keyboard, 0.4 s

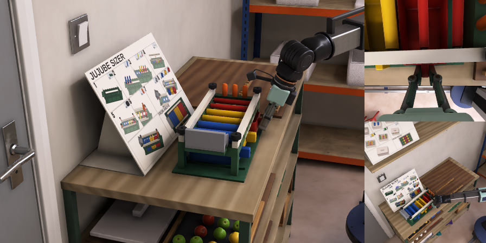R 237 637 1418, -33 94 10, 28 0 96, 15. Base. Camera 1526, 0 41 91, 100 1 0

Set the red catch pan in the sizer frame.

> a9 f2 w3 x15
